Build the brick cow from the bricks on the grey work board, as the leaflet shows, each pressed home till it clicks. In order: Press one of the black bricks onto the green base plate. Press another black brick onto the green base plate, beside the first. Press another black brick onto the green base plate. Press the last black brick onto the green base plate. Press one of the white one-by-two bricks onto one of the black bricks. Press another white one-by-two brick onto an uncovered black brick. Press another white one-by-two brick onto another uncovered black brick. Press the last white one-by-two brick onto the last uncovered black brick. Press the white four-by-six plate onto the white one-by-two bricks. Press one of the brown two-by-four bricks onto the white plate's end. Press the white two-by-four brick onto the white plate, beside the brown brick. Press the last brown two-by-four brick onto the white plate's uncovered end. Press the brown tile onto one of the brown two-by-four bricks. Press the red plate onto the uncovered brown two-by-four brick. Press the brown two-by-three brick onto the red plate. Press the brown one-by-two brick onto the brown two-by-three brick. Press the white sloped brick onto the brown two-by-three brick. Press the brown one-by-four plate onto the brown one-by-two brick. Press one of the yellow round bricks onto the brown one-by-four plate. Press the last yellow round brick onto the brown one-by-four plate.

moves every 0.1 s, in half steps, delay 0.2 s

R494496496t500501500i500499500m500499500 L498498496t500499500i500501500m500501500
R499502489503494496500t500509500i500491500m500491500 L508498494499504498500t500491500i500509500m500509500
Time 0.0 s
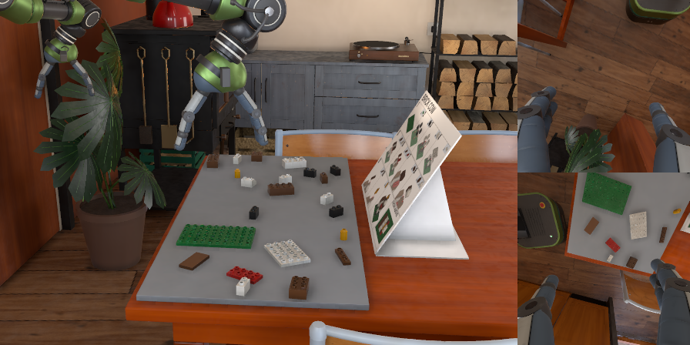C519 R483580528500600500597500526126t500425646i512574647m488574647e423493507 L362599716500600500403500474126t500575645i512426647m488426647e342522645

R506514481509486491500t500512500i500488500m500488500 L523498489497512495500t500488500i500512500m500512500
R515534457518468482500t500511500i500489500m500489500 L554496478497528490500t500489500i500511500m500511500
R521550428527446473500t500510499i500490499m500490499 L588496466495546485500t500489500i500511500m500511500
R510556397527426469500t500511500i500489500m500489500 L614496451493560481500t500489500i500511500m500511500
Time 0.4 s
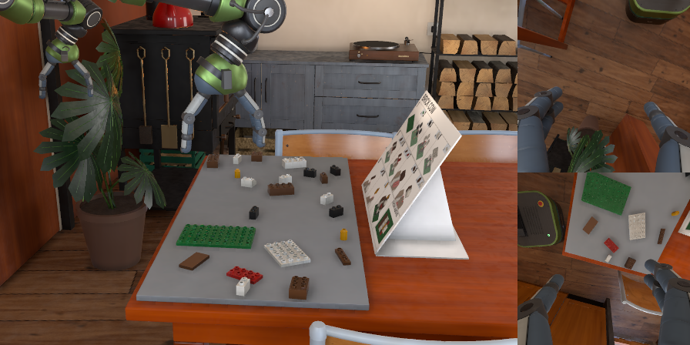C519 R484582528502600502595497530111t500435646i512563647m488563647e422495507 L364599715501600499403501477112t500565646i512436647m488436647e342522644

R489552376524414466500t500511500i500489500m500489500 L629494440490570478500t500489500i500511500m500511500
R461538365516410468500t500512500i500488500m500488500 L633494431490576478500t500489500i500511500m500511500
R430522361504408471500t500511500i500489500m500489500 L635492426490580478500t500489500i500511500m500511500
R405504359496412478500t500511500i500489500m500489500 L635490417490584480500t500489500i500511500m500511500
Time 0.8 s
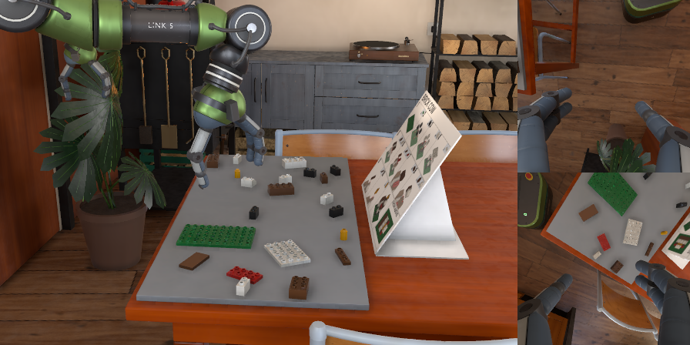C519 R486590513514597520575477561086t500448646i512551647m488551647e410516496 L382599708510599493401510509087t500553646i512449647m488449647e346524640

R386490362488418484500t500511500i500488500m500488500 L633488408491586482500t500489500i500511500m500511500
R373478366481426489500t500512500i500488500m500488500 L629488399492590484500t500488500i500512500m500512500
R365468372475432494500t500512500i500488500m500488500 L624488393493592486500t500488500i500512500m500512500
R359460379473438500500t500512500i500488500m500488500 L619486389496594487500t500488500i500512500m500512500
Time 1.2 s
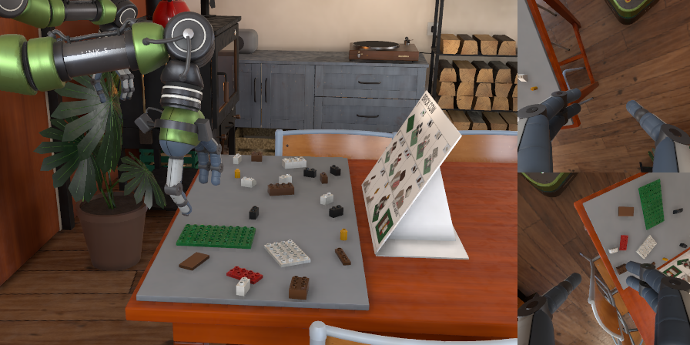C519 R472591491514595526536470589059t500461646i512537647m488537647e387535485 L404597695514597482416522551061t500539646i512462647m488462647e353525633

R356452386470444503500t500504499i500498499m500498499 L615484384498594487500t500488500i500512500m500512500
R356446392470450506500t500513497i500490498m500490498 L609484380500596487500t500492498i500506499m500506499
R359442402469456509500t500505500i500495500m500495500 L604484376501598488500t500497500i500503500m500503500
R376444418471464510500i500496501m500496501 L599484374504600489500t500493498i500506499m500506499
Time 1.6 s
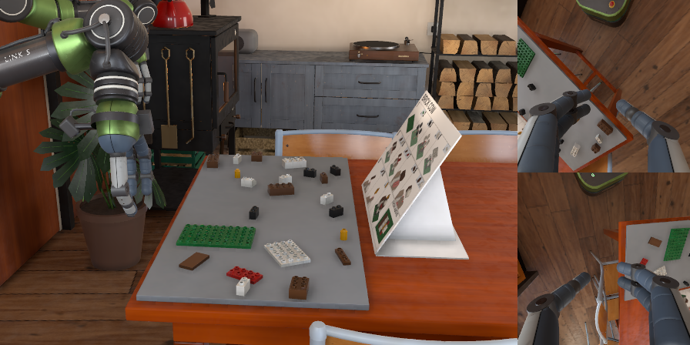C519 R450585472508598516503483599038t500472645i512527646m488527646e364544481 L423595677509596473454528584032t500525646i512475647m488475647e358527625

R401454439478474510500t500502500i500498500m500498500 L595482371507600492500t500484494i500513496m500513496
R437468462484484508500t500515495i500489497m500489497 L590482370511600490500t500497499i500503499m500503499
R465482479t500500501i500499500m500499500 L588480366514602491500t500505502i500497501m500497501
Rt500496502 L583480369515600490500i500494502m500494502
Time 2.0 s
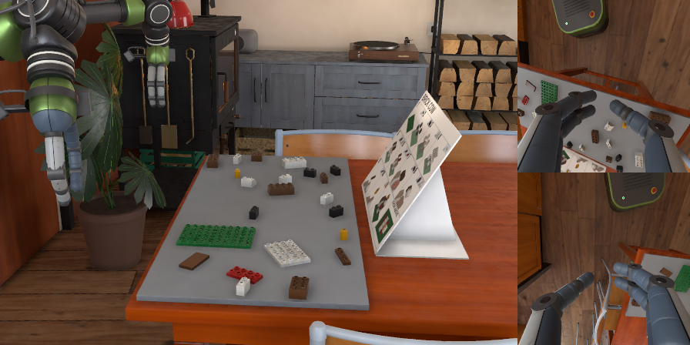C519 R431577459502600503485498599025t500479645i512522646m488522646e346547481 L439593658498596473506527596012t500514642i512484645m488484645e363528616

L576478372517594489500
L564480389517580489500
Rt500499500 L547482415514562491500
L528488444510540493500
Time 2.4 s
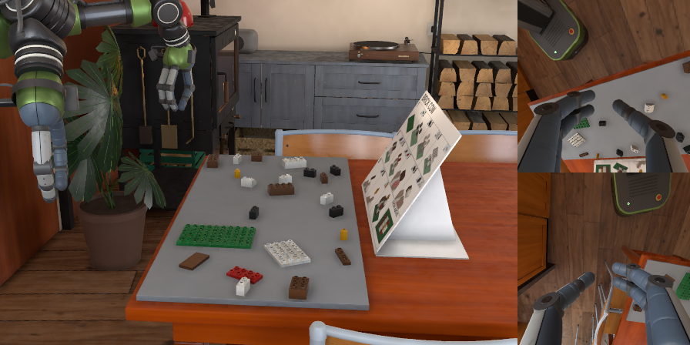C519 R429576457500600500483500598025t500478646i512521647m488521647e343547481 L452590637491598485556518581025t500522645i512479646m488479646e365530606

L515494471505522496500
hold
hold
L497498499
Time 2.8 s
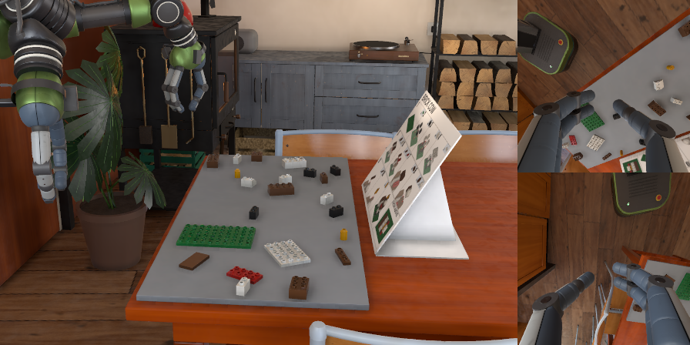C519 R429576457500600500483500598026t500478646i512521647m488521647e343547481 L458588628492599493574511567025t500522645i512479646m488479646e365531600

hold
hold
hold
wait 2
R496498500 L496496500
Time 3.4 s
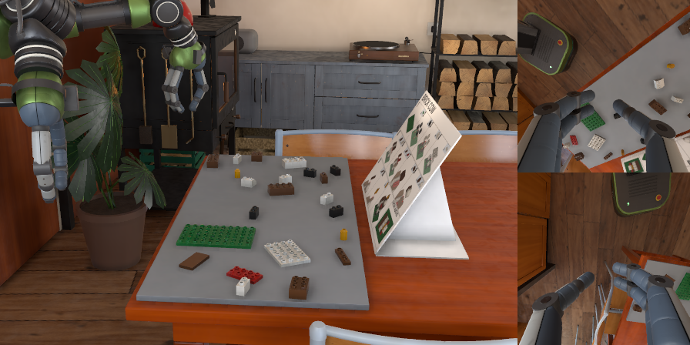C519 R429576457500600500483500598026t500478646i512521647m488521647e344547481 L458588628492599492574511566025t500522645i512479646m488479646e365531600

hold
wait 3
B501501499
B504505497
B509512494
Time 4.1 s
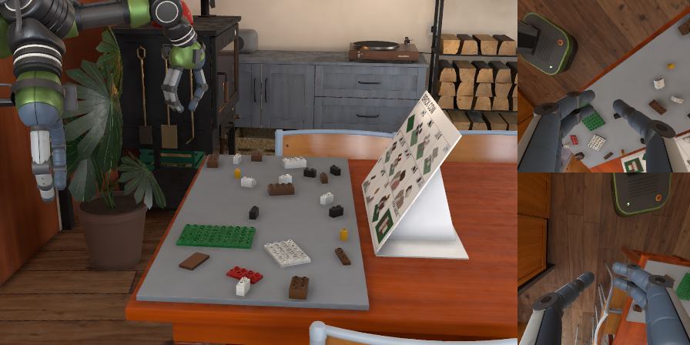C519 R428575457500600500483500598026t500478646i512521647m488521647e343547481 L457588628492599492574511566025t500522645i512479646m488479646e364531600

B515519491
B520525488
B525531485
B530536482
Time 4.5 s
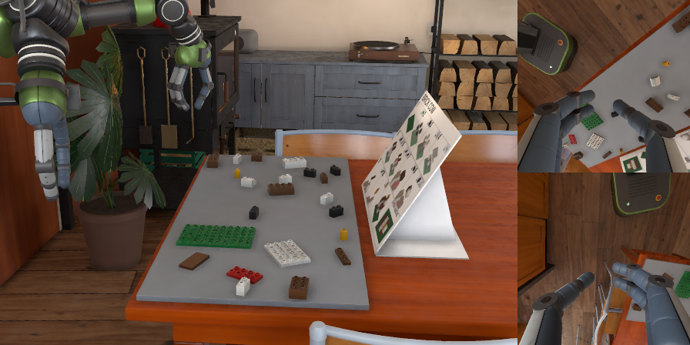C519 R429576460500600500485500599026t500478646i512521647m488521647e345547485 L462588631492599493575511565025t500522646i512479646m488479646e368531604

B535541479
B538545477
B541549475
B543552474
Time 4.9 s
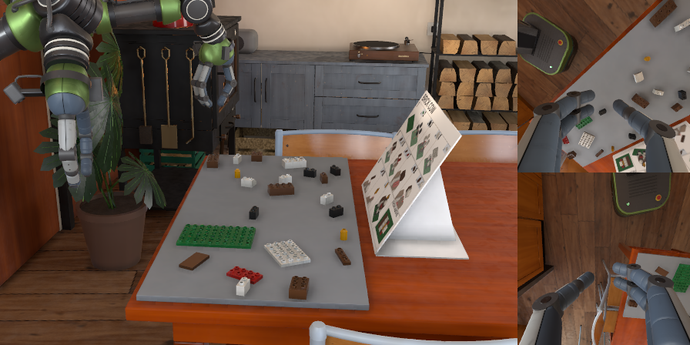C519 R434575473500600500490500600026t500478646i512521647m488521647e351547500 L476588641491599493579511561025t500522646i512479646m488479646e380531618

B546555473
L499500503 B547556472
B548557471
B548557471
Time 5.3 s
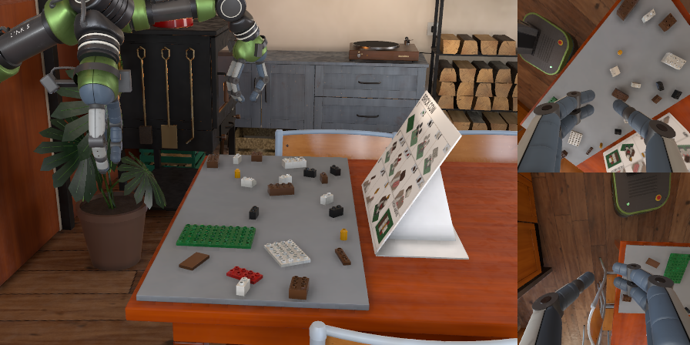C519 R442575489500600500498500600026t500478646i512521647m488521647e360547522 L496588654491599494583511555025t500522645i512479646m488479646e398531637

B547557471
B546555472
B544553473
B542549475
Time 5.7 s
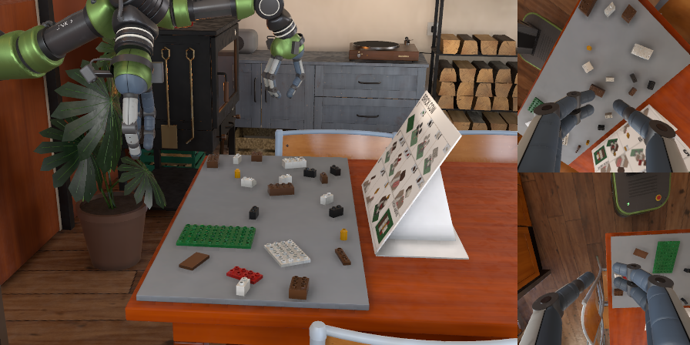C519 R452575506500600500506500600026t500478646i512521647m488521647e373547546 L520588666490599494587511547025t500522646i512479646m488479646e420531657

B538546477
B534541479
B530537481
B526531484
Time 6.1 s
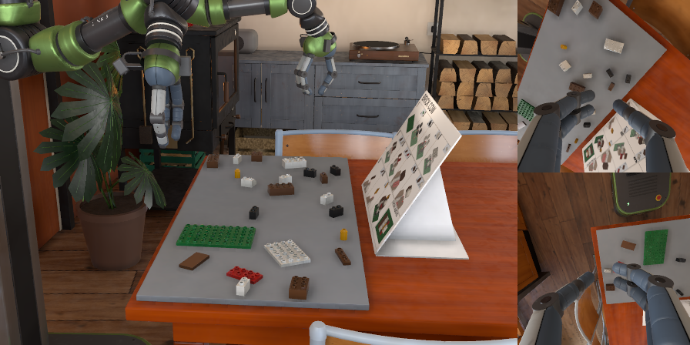C519 R461575520500600500513500599026t500478646i512521647m488521647e385547565 L540588674490599495590511541025t500522646i512479646m488479646e441531673

B521526487
B516519491
B510513494
B505506497
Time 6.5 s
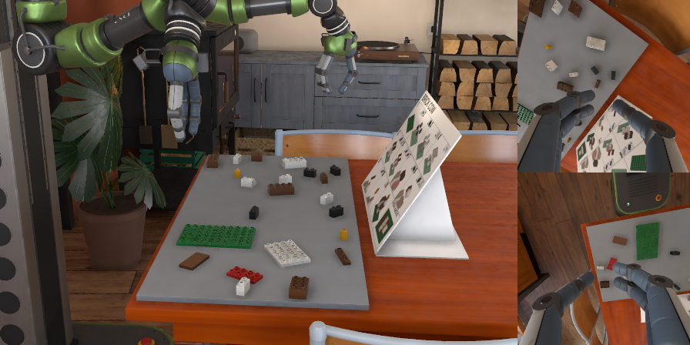C519 R467575527500600500517500598026t500478646i512521647m488521647e394547578 L553588678490599495592511537025t500522646i512479646m488479646e455531683

hold
hold
hold
hold
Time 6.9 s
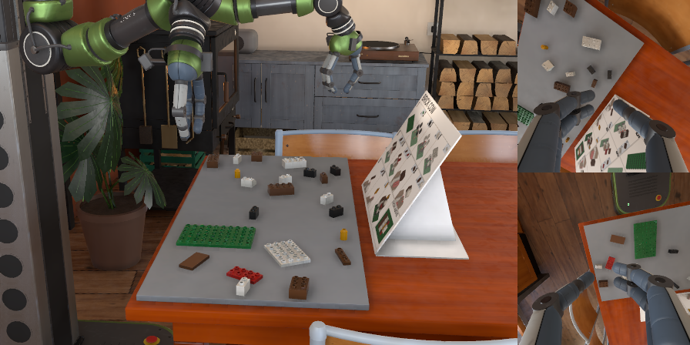C519 R468575529500600500518500598026t500478646i512521647m488521647e397547581 L555588679490599496592511536025t500522646i512479646m488479646e458531685

hold
hold
hold
hold
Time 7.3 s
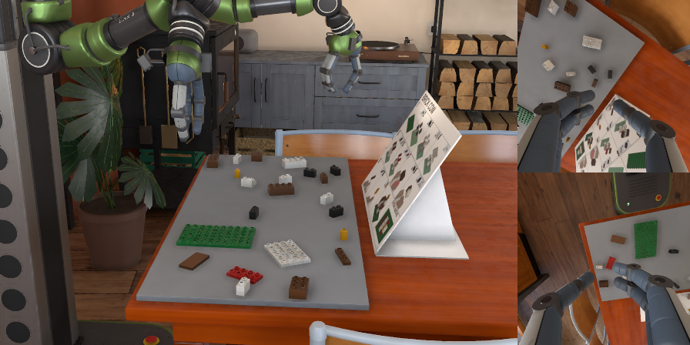C519 R468575528500600500518500598026t500478646i512521647m488521647e397547580 L555588679490599496592511536025t500522646i512479646m488479646e458531685

hold
R497500499 L497500499
R498508501e504508498 L498508501e504506500
R498520501e504522498 L498520501e504518500
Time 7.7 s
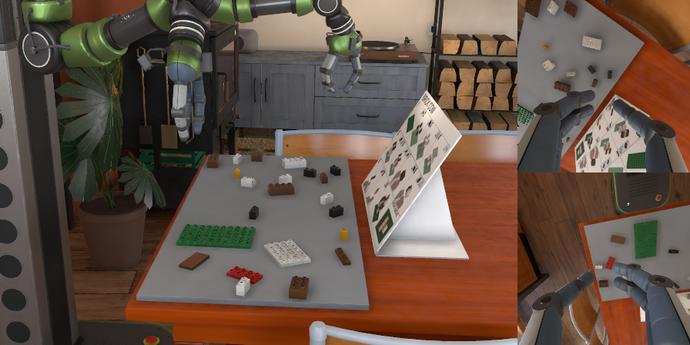C519 R468575528500600500518500598026t500478646i512521647m488521647e397547580 L555588679490599496592511536025t500522646i512479646m488479646e458531685

R499536503e504538498 L498534501e503536501
R498550501e502550499 L498548501e503548501
R498562501e500556500 L498562501e503554501
R497568499e500558500 L498568501e504556500
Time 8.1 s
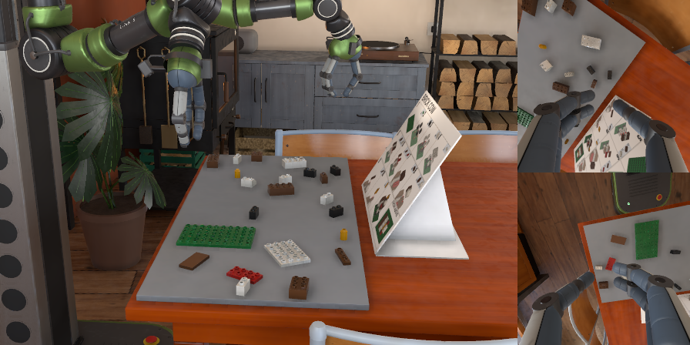C519 R468579529500600500518500598026t500478646i512521647m488521647e397549580 L555592679490599496592511536025t500522646i512479646m488479646e458533685

R498566501e500558500 L498566501e504556500
R498560501e502558499 L498560501e503556501
R498556501e502558499 L498556501e502556499
R498556501e502558499 L498556501e502556499
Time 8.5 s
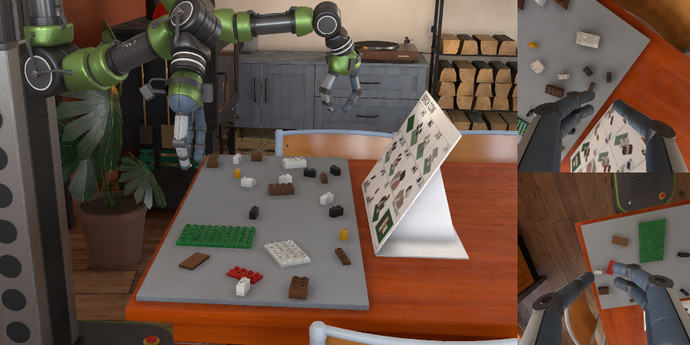C519 R468590528500600500518500598026t500478646i512521647m488521647e396558581 L555602679490599496592511536025t500522646i512479646m488479646e459542685

R498556501e502558499 L498556501e502556499
R498556501e502558499 L498556501e502556499
R498556501e502558499 L498556501e502556499
R498556501e504558498 L498554501e502556499
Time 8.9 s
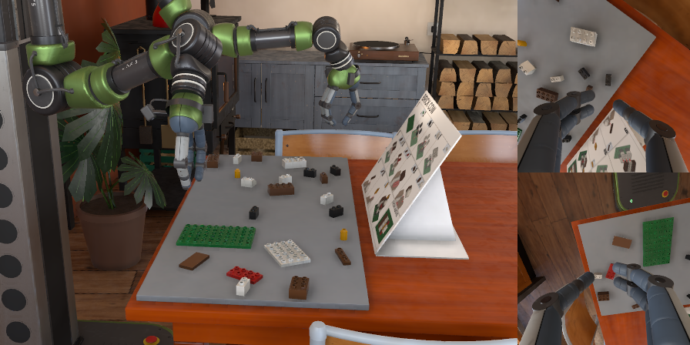C519 R468599529500600500518500598026t500478646i512521647m488521647e396568581 L555612679490599496592511536025t500522646i512479646m488479646e459551685

R498556501e502558499 L498554501e502556499
R498554501e504558498 L498554501e502556499
R498556501e502558499 L497556499e502556499
R497556499e502558499 L497556499e502556499
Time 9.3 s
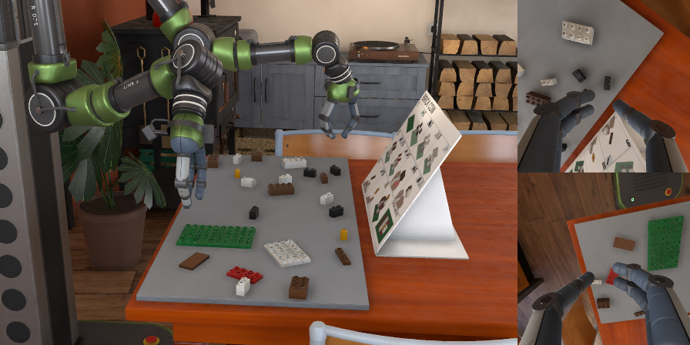C519 R468608529500600500518500598026t500478646i512521647m488521647e396577581 L555621679490599496592511536025t500522646i512479646m488479646e459561685

R497552499e504558498 L497552499e502556499
R497540499e505556497 L498540501e502554499
R498524501e505540497 L498524501e503538501
hold
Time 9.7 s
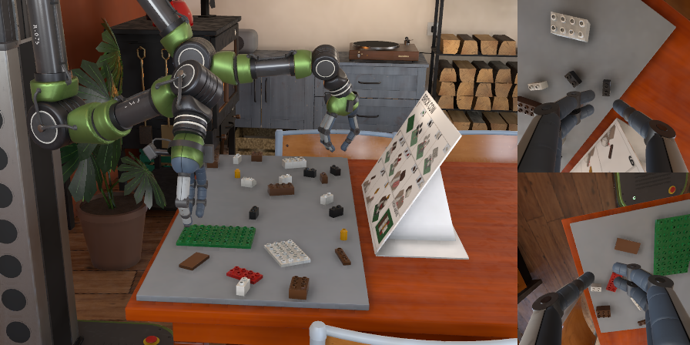C519 R468617528500600500518500598026t500478646i512521647m488521647e396586581 L555629679490599496592511536025t500522646i512479646m488479646e459570685

hold
R498502501
hold
hold
L498500501
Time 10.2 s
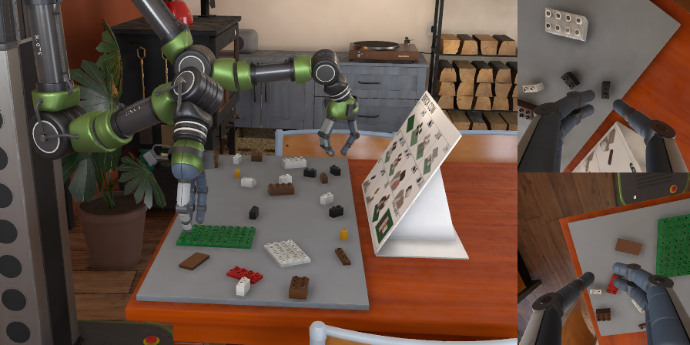C519 R468619528500600500518500598026t500478646i512521647m488521647e397591580 L555632679490599496592511536025t500522646i512479646m488479646e459575685

L498504501
L496518502500496500500
L496532502500494500500
L496544500500492500500
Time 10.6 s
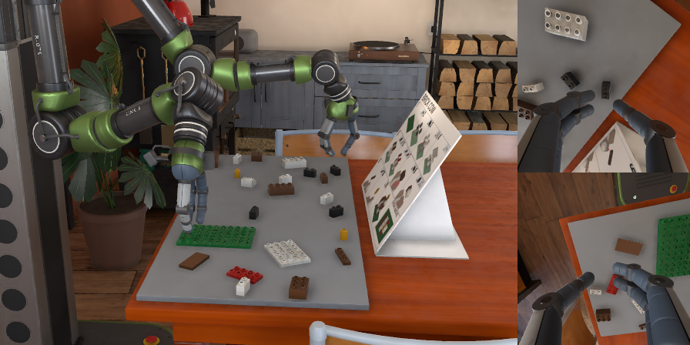C519 R468619528500600500518500598026t500478646i512521647m488521647e397591580 L555632679490599496592511536025t500522646i512479646m488479646e459575685

L496548500500492500500
L496544500
L496538502
L498526501
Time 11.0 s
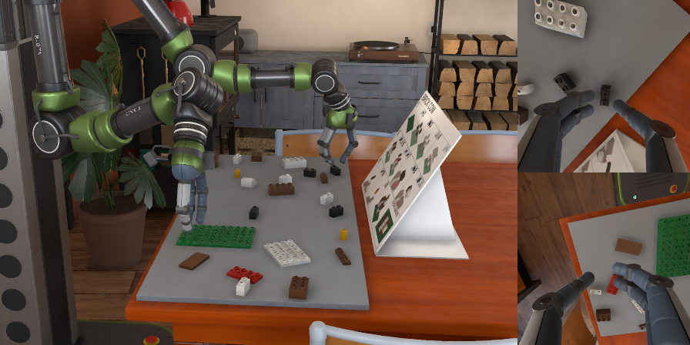C519 R468619528500600500518500598026t500478646i512521647m488521647e397591580 L555639679489599495591512540025t500522646i512479646m488479646e459574685

L498516501
hold
hold
hold
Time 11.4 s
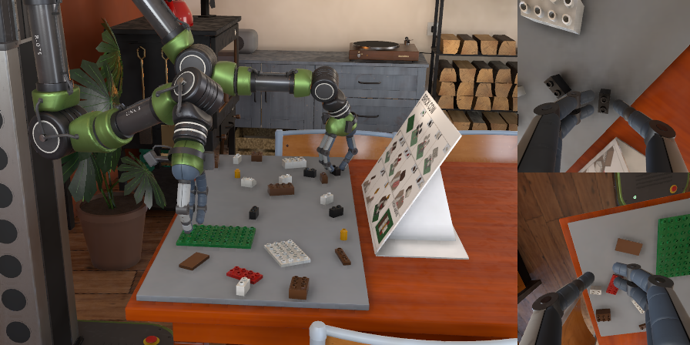C519 R468619528500600500518500598026t500478646i512521647m488521647e397591580 L555643679489599495591512541025t500522646i512479646m488479646e459574685

Lt500499500
L498500501t500495500i500504500m500504500
L498502501
Lt500495500i500504500m500504500
Lt500495500i500504500m500504500
Lt500495500i500504500m500504500
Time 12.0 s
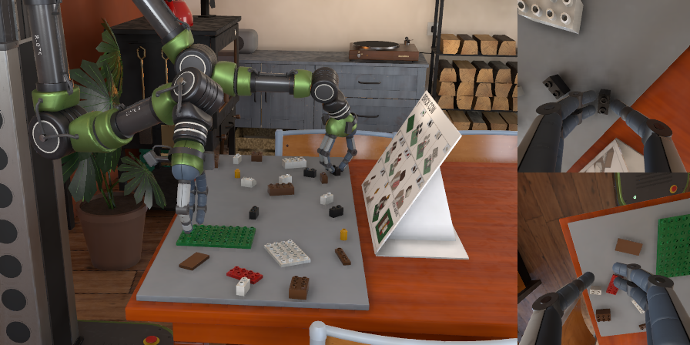C519 R468619528500600500518500598026t500478646i512521647m488521647e397591580 L555644679490599495591511541018t500518646i512482646m488482646e459574684

L497496499500498500500t500495500i500504500m500504500
L496480497500490500500t500495498i500503499m500503499
L491462491500478500500t500484492i500512495m500512495
L475450468500450500500t500474484i500521490m500521490
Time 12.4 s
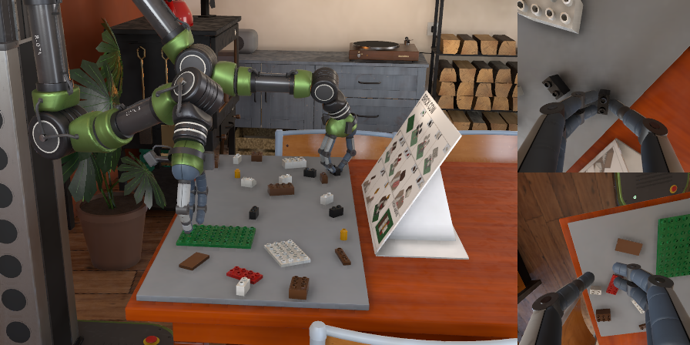C519 R468619528500600500518500598026t500478646i512521647m488521647e397591580 L555643679490599495590511541013t500514646i512485647m488485647e459574684

L458450440498420501500t500471483i500523489m500523489
L441462415500394500500i500524489m500524489
L434476401500380500500t500474485
L429488395500374500500
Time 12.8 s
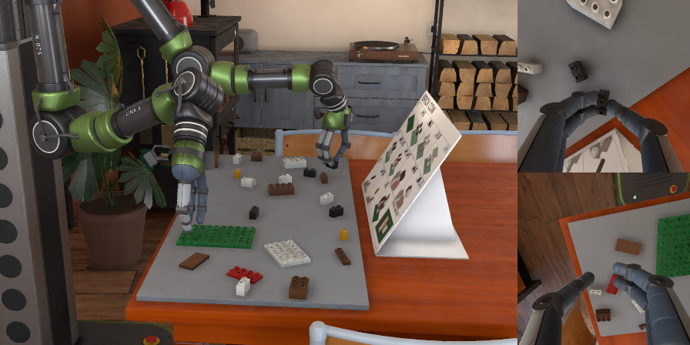C519 R468619529500600500518500598026t500478646i512521647m488521647e397591580 L551637673491599492575512565009t500511644i512485646m488485646e458575682

L428494393497372499500
L425496392491374491500
L423498391482376482500
L420498394470382475500
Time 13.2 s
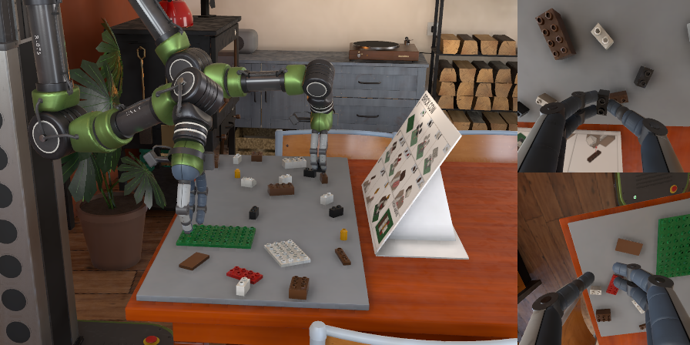C519 R468619528500600500518500598026t500478646i512521647m488521647e397591580 L540635656500599487518513597009t500511644i512485646m488485646e456575675

L422498400458386469500
L425500405451386473500
L431500409449386482500
L435500412450384498500
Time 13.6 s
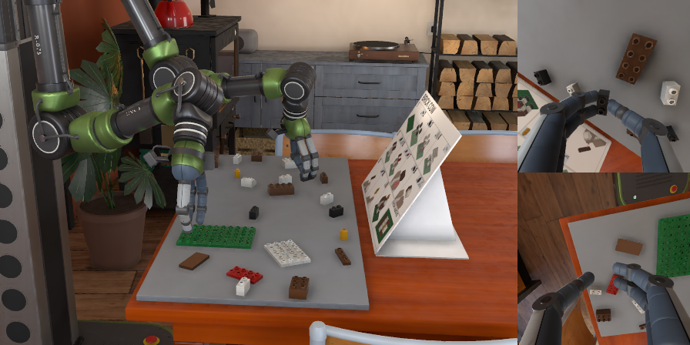C519 R468619528500600500518500598026t500478646i512521647m488521647e397591580 L529634639526594479460530586009t500511644i512485646m488485646e446580672

L437500413453384514500
L439500412463382529500
L440500409472384543500
L439498403486386554500
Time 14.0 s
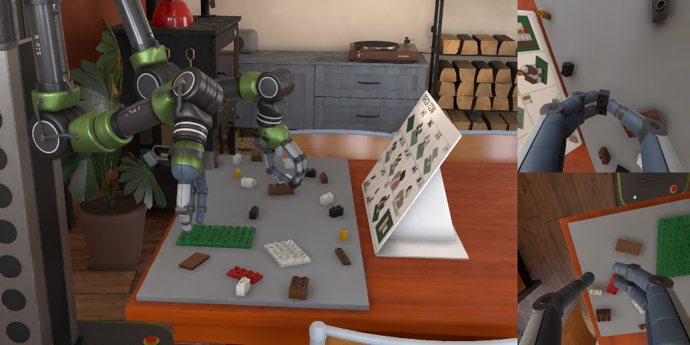C519 R468619528500600500518500598026t500478646i512521647m488521647e397591580 L520634625543588478421548537009t500511644i512485646m488485646e436584674

L437498397498388559500
L433496390505386556500
L429498386508384547500
L426500385503378534500
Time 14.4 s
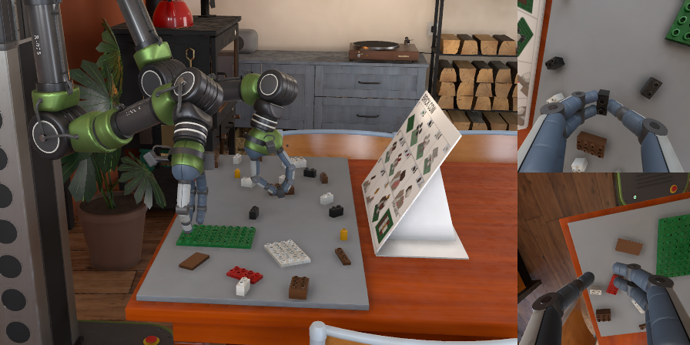C519 R468619528500600500518500598026t500478646i512521647m488521647e397591580 L511635610527596494406525477009t500511644i512485646m488485646e440581668

L424504386501376520500
L426510389498374510500
L431516395497380504500
L446516415496402500500
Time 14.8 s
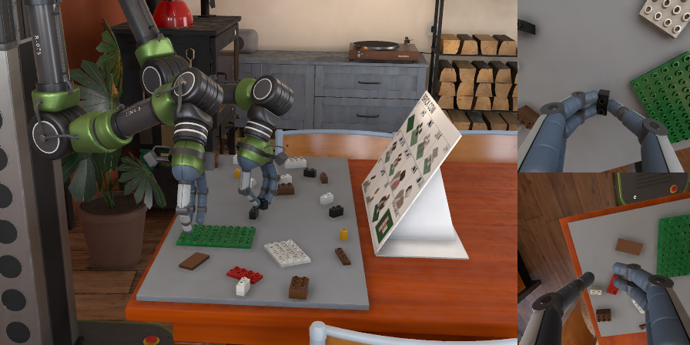C519 R468619528500600500518500598026t500478646i512521647m488521647e397591580 L500635593508599510436513424009t500511644i512485646m488485646e442578659

L461514439496428500500
L476510465496458500500t500475486i500525488m500525488
L488504484496478500500
hold
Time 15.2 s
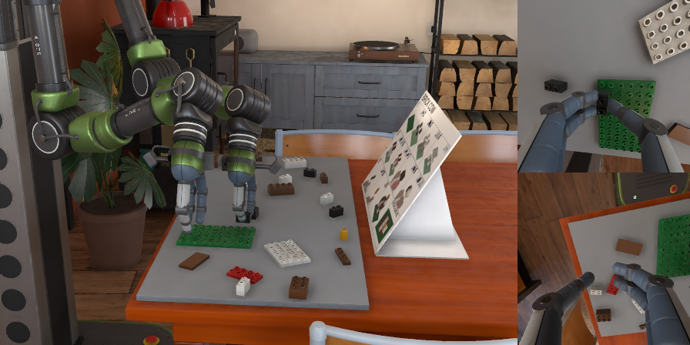C519 R468619528500600500518500598026t500478646i512521647m488521647e397591580 L491638580501599512482512402009t500511644i512485646m488485646e437578656

hold
hold
hold
L496504500502500499500
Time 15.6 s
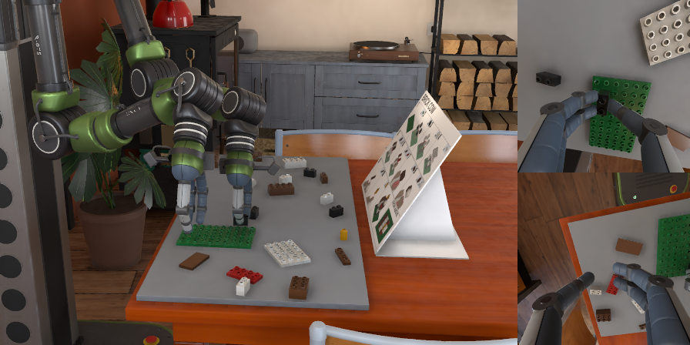C519 R468619528500600500518500598026t500478646i512521647m488521647e397591580 L490638578501599511489511401009t500512644i512485646m488485646e436579656

L496510500504500498500
L496514500
L496516502
L498516501
L498516501
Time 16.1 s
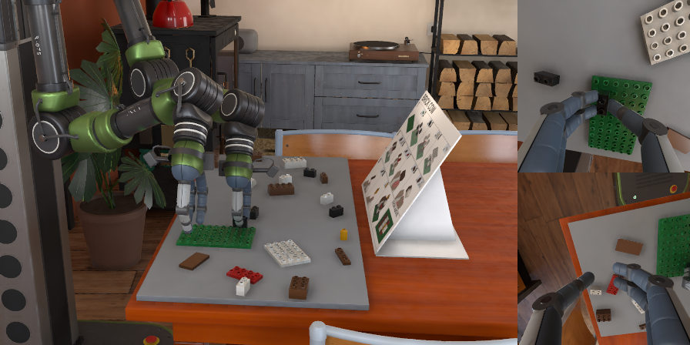C519 R468619528500600500518500598026t500478646i512521647m488521647e397591580 L490639578501599512489512401009t500512644i512485646m488485646e436579655

L496518502502500499500
L497520504
L495522504504500500500
L495526504
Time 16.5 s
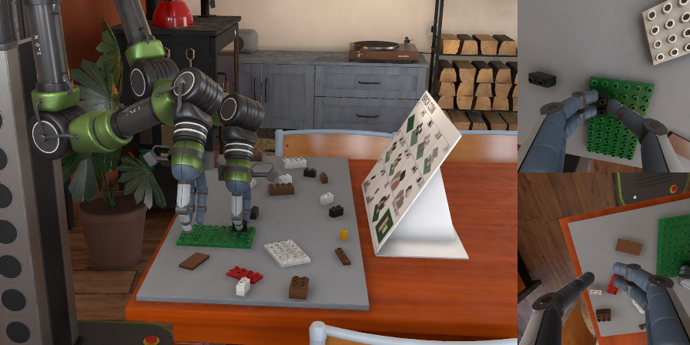C519 R468619528500600500518500598026t500478646i512521647m488521647e397591580 L490642578502599512489512401009t500512644i512485646m488486646e436578655

Lt500472484i500522490m500522490
hold
hold
hold
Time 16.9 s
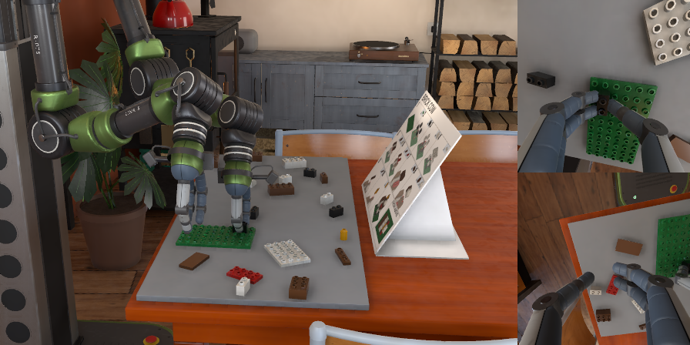C519 R468619528500600500518500598026t500478646i512521647m488521647e397591580 L490643578502599514489514402009t500511644i512485645m488485645e436578654

L497508504t500480490i500518493m500518493
L498502501t500493497i500507498m500507498
L498500501t500501500i500499500m500499500
Lt500502500i500498500m500498500
L498500501t500503500i500498500m500498500
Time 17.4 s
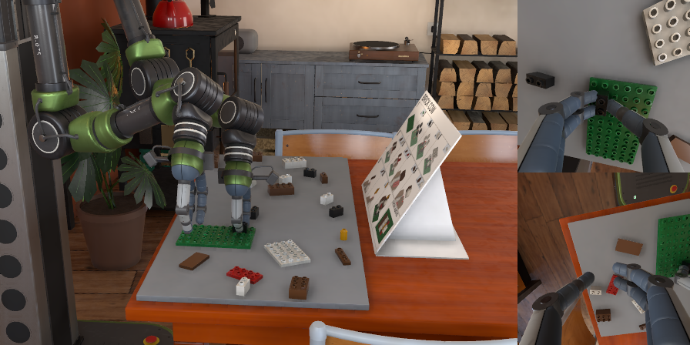C519 R468619528500600500518500598026t500478646i512521647m488521647e397591580 L490643578502599514489515402010t500511643i512484646m488484646e436578654

L498496501t500504501i500498500m500498500
L499480503t500504501
R498498505500498500500 L501462506t500504501
R504502518500490500500 L514446533499504498500t500504501
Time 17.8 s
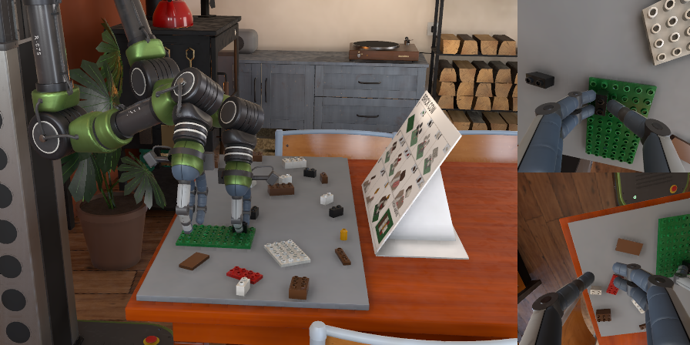C519 R468619528500600500518500598026t500478646i512521647m488521647e397591580 L490643578502599515489515402016t500514643i512481646m488481646e436578654

R512506539502480499500 L530442566500508500500t500505501
R526514572502460499500 L549456605498512501500i500499500m500499500
R539522603504442500500 L562476632498514501500t500504501
R549528628504428500500 L570494648498514501500
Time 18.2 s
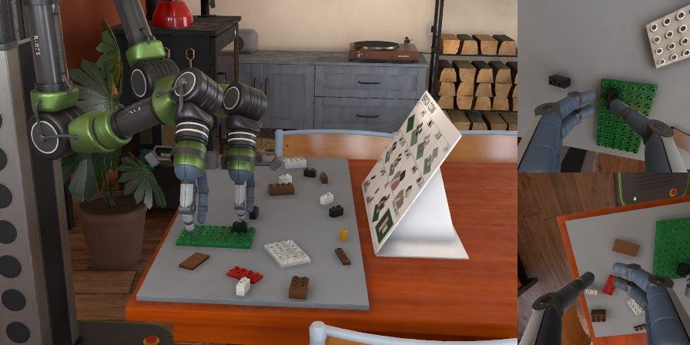C519 R469620531500600500512500599026t500478646i512521647m488521647e396591581 L492635583502599514486514402021t500519644i512480646m488480646e436579656

R552530639507422501500 L572502654500516500500
R554532643507420501500 L573506656500516500500
R555532645507418501500 L573504656500516500500
R555532645507416501500 L572506656500516500500
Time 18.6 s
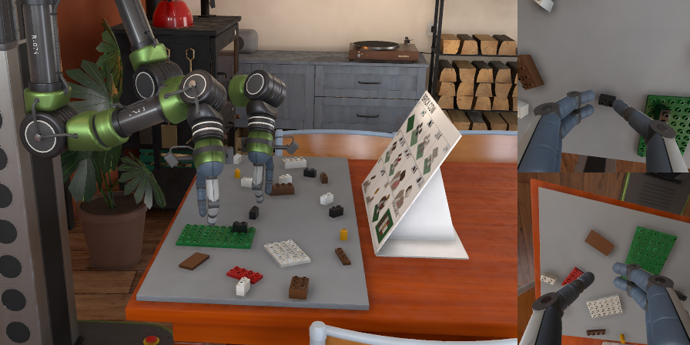C519 R477624550498600502475497597026t500478646i512521647m488521647e392591582 L504634606503599512478513403025t500522645i512479646m488479646e437582666

R556532646508416503500 L573504656500516500500
R556532646508416503500 L573506656500516500500
R556532646506418504500 L573506656500516500500
R555532645506418504500 L573506656500516500500
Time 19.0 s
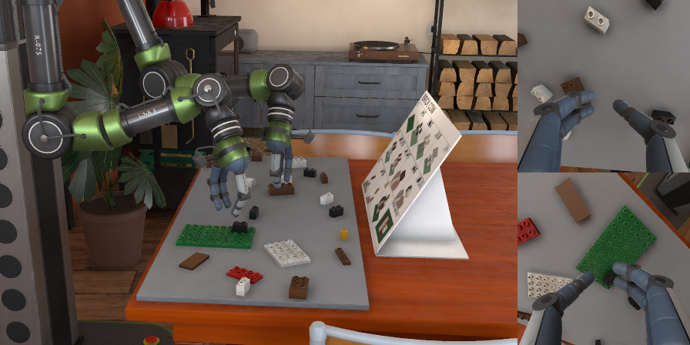C519 R486629573495600504435494576026t500478646i512521647m488521647e392591581 L515635630504599511470512405025t500522645i512479646m488479646e439583675

R553530637504424505500 L572504654501514502500
R543524611504436505500 L572504652501514502500
R531518583504454503500 L567502643500514500500
R518510547504472500500 L553504619500512500500
